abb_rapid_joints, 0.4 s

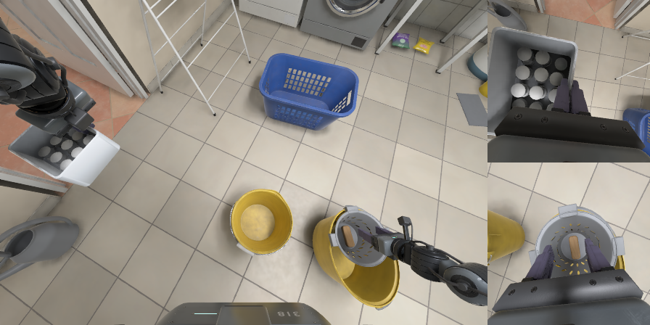R joints 31 106 -100 124 0 -16 -99, 211 -490 365, 37 4 -93, 11 -99 0, 60. L joints 153 41 -141 120 -84 15 31, 446 377 743, 20 39 -90, 89 -45 0, 8. Torso joints 69. Base. Head 0 69. Camera 216 0 1096, 36 0 -93, 0 -100 0
T_ROB_R: MoveAbsJ [31.1,106.5,-99.9,124.3,0.0,-15.7,-98.5], vmax, fine, tool0;
T_ROB_R: g_MoveTo 60.0;
T_ROB_L: MoveAbsJ [153.3,41.5,-140.7,119.6,-83.8,15.0,30.7], vmax, fine, tool0;
T_ROB_L: g_MoveTo 7.6;
Set_torso [69.3];
Set_base [0.0,0.0,0.0];
Set_head [0.0,68.8];

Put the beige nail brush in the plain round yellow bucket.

T_ROB_R: MoveAbsJ [28.8,97.3,-103.2,115.2,6.4,-15.6,-98.9], vmax, fine, tool0;
T_ROB_L: MoveAbsJ [153.2,41.2,-140.7,119.4,-84.0,15.2,30.4], vmax, fine, tool0;
T_ROB_L: g_MoveTo 0.2;
Set_base [-0.1,-0.2,0.0];
Set_head [0.1,68.8];
